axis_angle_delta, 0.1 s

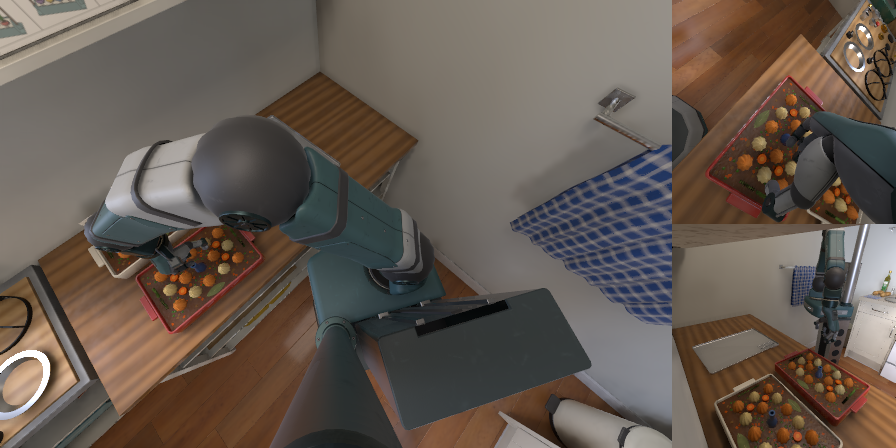R 226 480 192, 28 -45 -85, -31 79 -52, 37, tips 15 11 113, 15 82 113, 7 43 74. Base. Camera -6 159 790, 35 -9 -93, -25 -97 0

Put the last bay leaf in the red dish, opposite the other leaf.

position: 0.7 -0.3 0.0; rotation: 0.53 -0.06 -0.85 9.1; gripper: 3.7; thumb: 0.0 0.0 -0.1; index: 0.0 0.0 0.0; middle: 0.0 0.0 -0.1
base: 0.0 0.0 0.0
